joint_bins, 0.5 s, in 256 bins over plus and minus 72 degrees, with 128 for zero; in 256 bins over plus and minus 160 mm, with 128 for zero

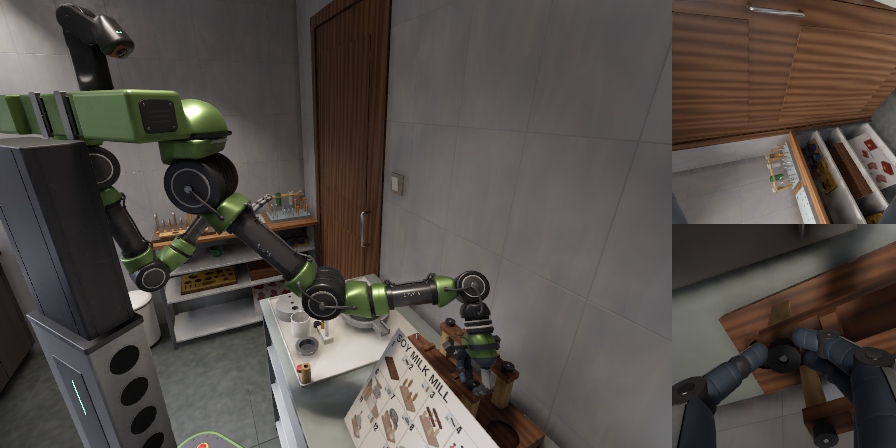R joints 66 37 63 -38 -90 -106, 272 -812 173, 0 1 -100, 80 60 1, 24, tips 0 -22 144, 12 15 145, -12 24 146. L joints -18 5 127 -2 -101 -2, 599 58 341, 90 -28 -33, -30 14 -94, 126, tips 0 103 127, 12 -102 129, -12 -102 129. Torso joints 708. Base. Camera -381 -787 805, 83 43 -36, 46 -89 -1

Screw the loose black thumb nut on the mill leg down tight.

136 117 147 176 159 37 48 128 127 128 128 128 128 128 128 128 128 128 128 128 128 128 255 128 128 128 128 128 128 128 128 128 128 128 128 128
